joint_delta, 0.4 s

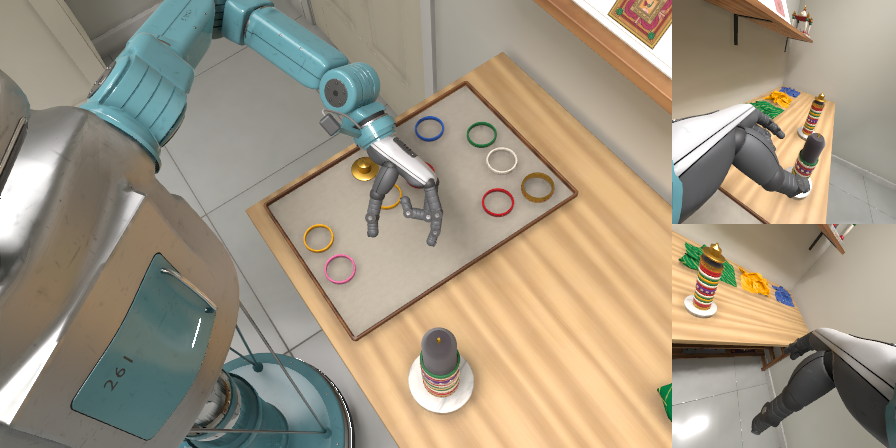R joints 42 48 -26 103 49 -81 20, 526 -316 305, 0 0 -100, 99 15 0, 96, tips 15 -12 123, 21 106 124, 4 106 125. L joints -48 60 31 129 96 -29 26, 343 292 287, 12 -79 -60, -99 -15 0, 47, tips 15 -4 125, 15 -89 125, 6 -44 74. Torso joints 437. Base. Camera 536 -84 1119, -31 38 -87, 91 38 -15

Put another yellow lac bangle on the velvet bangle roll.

R500500500500500499500500 L484337486408641370165501t500500500i500500500m500500500
